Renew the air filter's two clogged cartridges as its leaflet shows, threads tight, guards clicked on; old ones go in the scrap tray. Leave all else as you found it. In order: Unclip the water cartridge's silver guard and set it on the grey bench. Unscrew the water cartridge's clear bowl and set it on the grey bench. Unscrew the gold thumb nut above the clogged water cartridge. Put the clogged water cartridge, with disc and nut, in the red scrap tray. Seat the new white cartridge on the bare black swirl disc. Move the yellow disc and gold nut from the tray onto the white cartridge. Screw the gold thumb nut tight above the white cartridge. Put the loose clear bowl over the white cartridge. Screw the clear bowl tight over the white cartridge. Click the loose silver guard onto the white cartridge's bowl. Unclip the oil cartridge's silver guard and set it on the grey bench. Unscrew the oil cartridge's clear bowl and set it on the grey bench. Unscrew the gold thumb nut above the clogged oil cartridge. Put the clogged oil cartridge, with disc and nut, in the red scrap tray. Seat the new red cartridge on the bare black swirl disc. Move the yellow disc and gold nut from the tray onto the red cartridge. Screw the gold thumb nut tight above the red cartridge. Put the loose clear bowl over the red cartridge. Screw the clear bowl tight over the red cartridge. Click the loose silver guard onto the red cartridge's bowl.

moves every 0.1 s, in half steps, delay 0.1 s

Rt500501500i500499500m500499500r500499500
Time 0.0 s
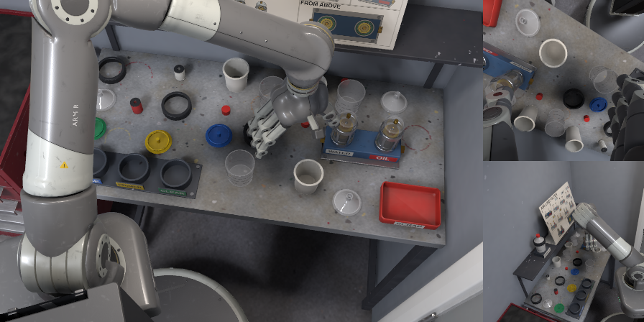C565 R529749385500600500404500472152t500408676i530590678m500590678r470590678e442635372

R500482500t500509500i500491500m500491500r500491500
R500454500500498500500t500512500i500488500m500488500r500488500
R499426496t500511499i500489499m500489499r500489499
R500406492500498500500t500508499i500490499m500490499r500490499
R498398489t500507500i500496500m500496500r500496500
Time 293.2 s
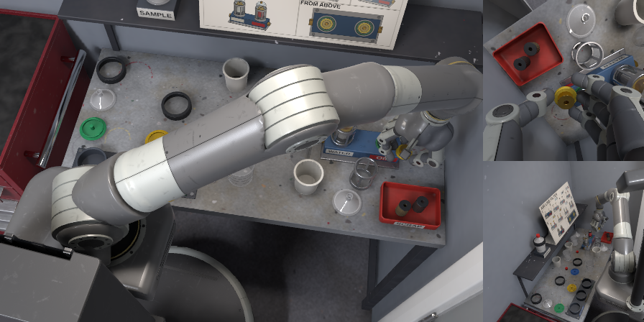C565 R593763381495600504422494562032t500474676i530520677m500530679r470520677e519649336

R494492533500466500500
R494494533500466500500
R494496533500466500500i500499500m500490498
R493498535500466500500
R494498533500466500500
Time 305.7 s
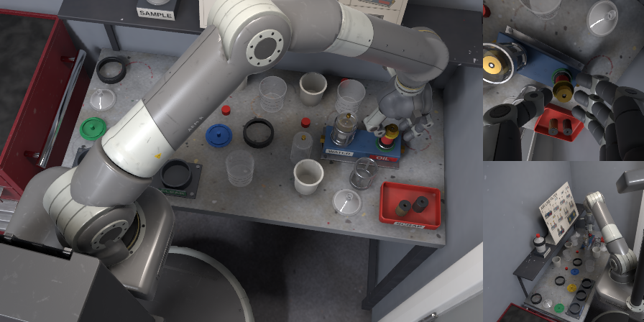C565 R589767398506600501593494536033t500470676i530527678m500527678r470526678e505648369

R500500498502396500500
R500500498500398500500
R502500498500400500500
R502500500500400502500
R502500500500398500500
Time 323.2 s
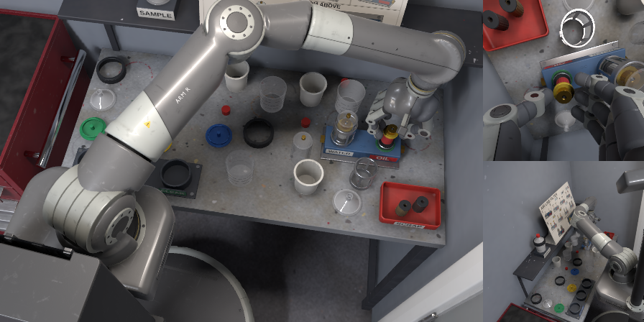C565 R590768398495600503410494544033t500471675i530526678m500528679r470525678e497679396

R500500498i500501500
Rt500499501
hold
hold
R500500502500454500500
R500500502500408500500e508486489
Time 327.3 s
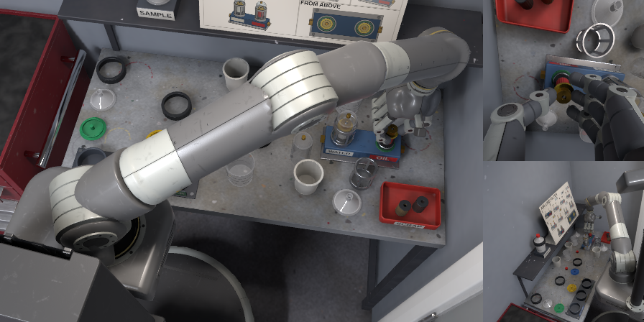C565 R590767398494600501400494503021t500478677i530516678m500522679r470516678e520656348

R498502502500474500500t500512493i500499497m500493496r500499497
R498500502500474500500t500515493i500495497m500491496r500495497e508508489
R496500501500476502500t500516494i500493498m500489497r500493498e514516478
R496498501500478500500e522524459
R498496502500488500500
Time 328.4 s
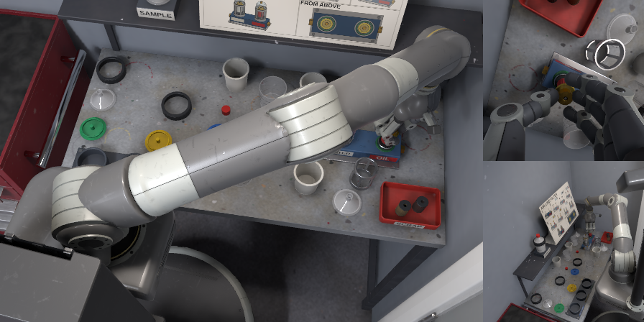C565 R591768398494600499403494476019t500481675i530510675m500523678r470511675e525662339

R496498499500546500500
R496498499500582500500
R496498499500600500500e478468528
R496498499500606500500e461454554
R496498499500604498500e464460550
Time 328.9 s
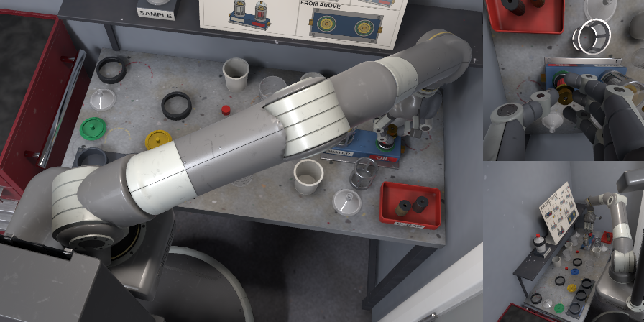C565 R591768398494600502404494527019t500481675i530509675m500523678r470510675e523659341

R498498500500602498500
R498498500500602500500
R498498500500602500500t500514495i500499500m500483495
R498498500498602498500
R500498500498602498500
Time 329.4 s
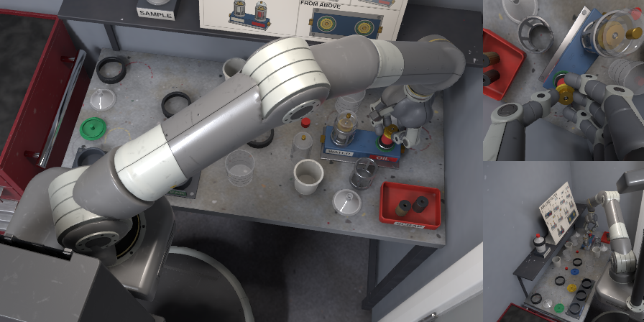C565 R590768397498600506471494595019t500482675i530509675m500524679r470510675e516651350

R500498500500602500500
R500498500500602500500
R502498500498600500500m500481494r500499500
R502498500498600500500
R502498498498604500500
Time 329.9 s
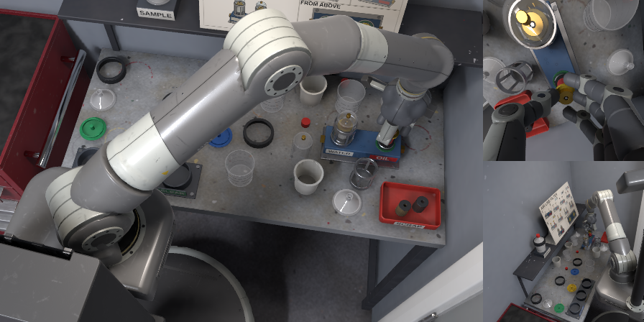C565 R589768398503600505563494578019t500482675i530508675m500524679r470510675e510647359

R502498498498606500500
R502498498498606500500
R503498496498606500500
R503500496498606500500
R503498496498608500500
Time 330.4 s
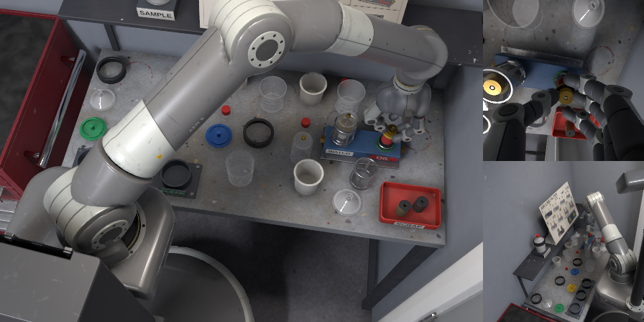C565 R589768399505600499599495488019t500482675i530508675m500524679r470509675e504650371

R503498494498608500500
R501500494498606500500
R501498494500606500500
R501500494500608500500
R500500492500608502500
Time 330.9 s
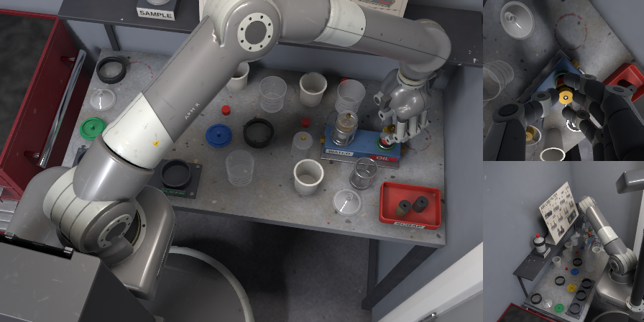C565 R590768400502600495541495409019t500481675i530508675m500524679r470509675e501657381

R499498494500606502500
R499500494498606502500
R497500493498608502500
R497500493500608500500
R497500495500606500500
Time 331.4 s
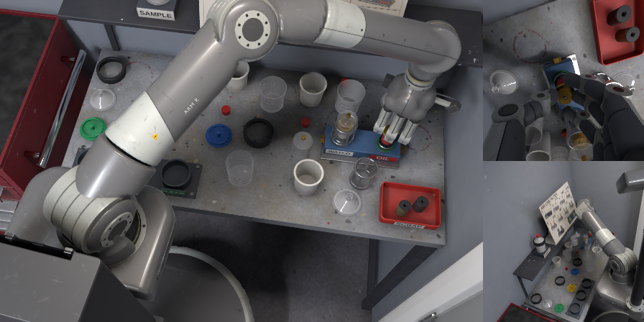C565 R591768399496600495444494418019t500480676i530508675m500523679r470509675e501666387

R496500497500606502500
R496500499500608502500
R495500503500598500500
R495500507502576500500i500499500m500481493r500499500
R497500507502560500500
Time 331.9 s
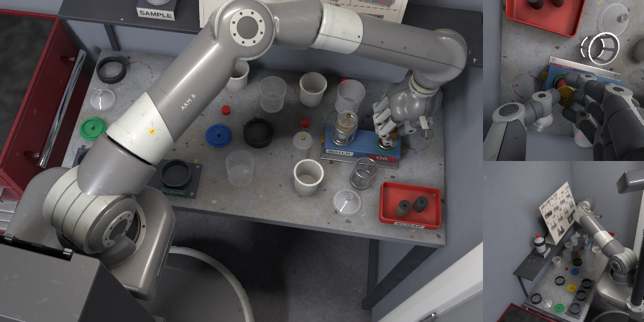C565 R591768397494600500400494503017t500483675i530508675m500523679r470509675e500673391

R497502506500554500500e489518516
R497502506500542500500e488532522
R499502506500522500500t500512496m500479492
hold
hold
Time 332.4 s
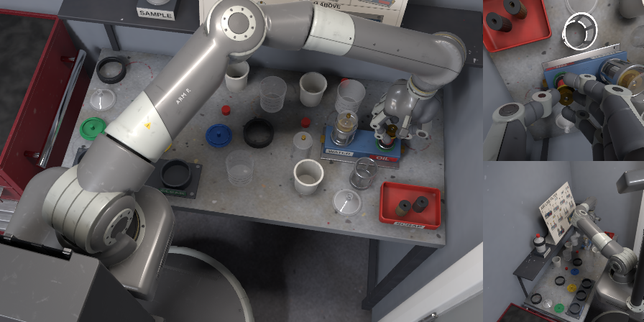C565 R590768397495600502410495544018t500483675i530508675m500524679r470508675e497678395

R500500500500500500500
hold
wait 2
R500500500
hold
hold
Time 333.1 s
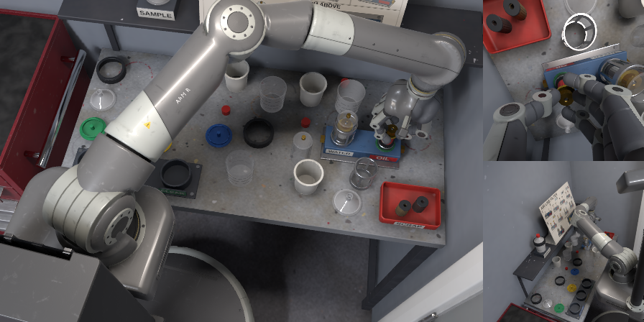C565 R590767397495600502410495544017t500483675i530508675m500524679r470508675e497677395

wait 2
Rt500506498m500489496
Rt500499500m500499500
Rt500498500i500502500m500501500r500502500
Rt500497500i500503500m500502500r500503500
Rt500496500i500505500m500503499r500505500
Rt500491500i500512501m500506499r500511501
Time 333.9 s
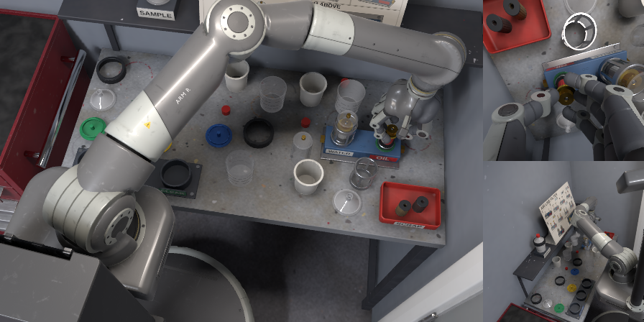C565 R590767397495600502410495544023t500481676i530510675m500527680r470510675e497677395

Rt500491500i500514502m500506499r500513502
Ri500512502m500502499r500512502
Ri500508502m500497499r500508502
Rm500495499
hold
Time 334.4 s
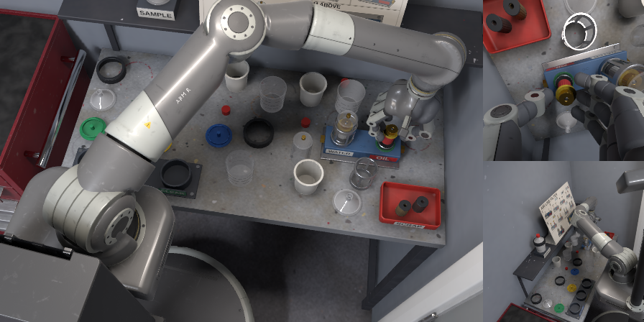C565 R590767397495600502410495544035t500472676i530525678m500530678r470525677e497677395

Rm500498500
Ri500501500
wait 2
R499474504502500500500t500491500i500509500m500508500r500509500e495502505
R495446507t500486500i500514500m500513500r500514500e486492508
R471434505500498500500e464470516
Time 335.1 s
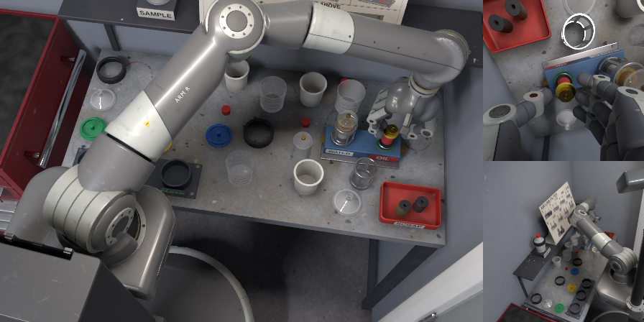C565 R590764397495600503410494544040t500468676i530531678m500531678r470530678e497678396

R441434499e439466531
R419448497498500500500e417466539
R405464494498500500500e407462538
R398480493498498500500
R396492491
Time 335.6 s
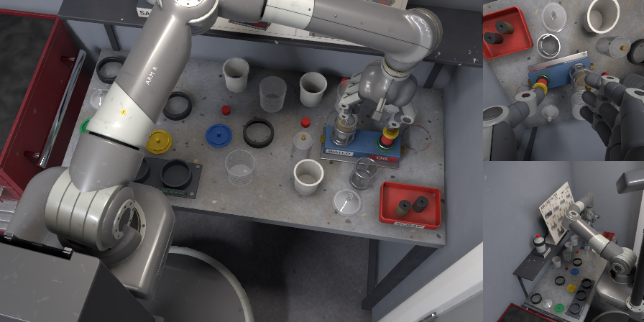C565 R571750396497600503410496543059t500458676i530540678m500540678r470540678e479668404

R394506492
R396518493498500502500
R403532494496498499500
R414544494
R440552495
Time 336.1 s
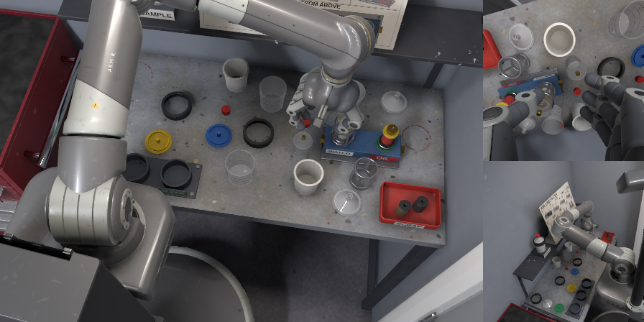C565 R543754394499600502409498542059t500458676i530541678m500540678r470540678e452663410

R468548496
R488530498
hold
hold
hold
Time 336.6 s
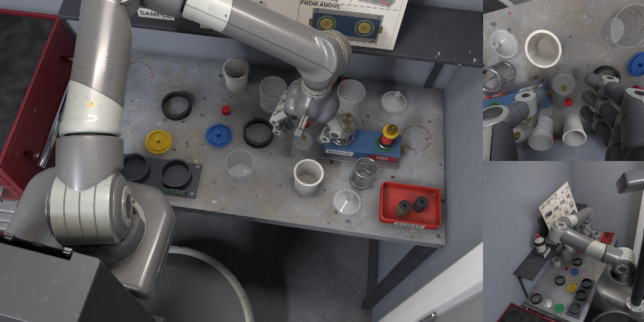C565 R537762394498600501409498542059t500458676i530541678m500540678r470540678e445667412

R500526500
R500552502t500504500i500498500m500498500r500498500
R500564502498500498500t500500501i500499500m500499500r500500501
R500562500t500505500i500497500m500497500r500498500
R498548500t500499500i500499500m500499500r500499500
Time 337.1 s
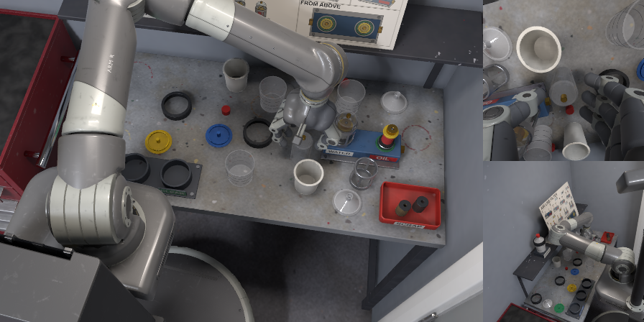C565 R537773394498600500409498542057t500459676i530540678m500539678r470540678e446673414

R500532500t500504500i500496500m500496500r500496500
R502514498t500511500i500488500m500488500r500488500
Rt500508500i500493500m500493500r500493500
Rt500503500i500499500m500499500r500499500
R500500500t500505498i500501499m500498498r500501499
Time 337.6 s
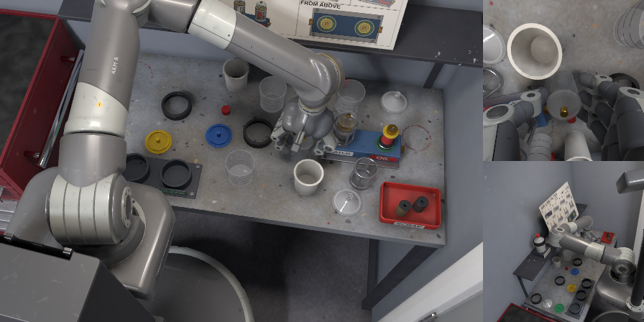C565 R537779394499600500409499542045t500465676i530531678m500534679r470531678e447678416

Rt500509497i500498499m500494498r500499499
hold
Rt500510497i500495499m500490498r500495499
Rt500509498m500489498
R500496500500498500500
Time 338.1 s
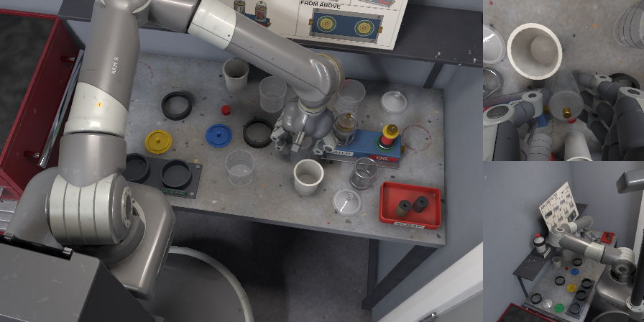C565 R537779394499600501409499542043t500469675i530528677m500535678r470529677e447678416

R500484500500492500500i500498500m500488498r500498500
R502466500500484500500r500498500
R504438501500480500500t500508498m500487497
R510414502500480500500
R518402501500480502500
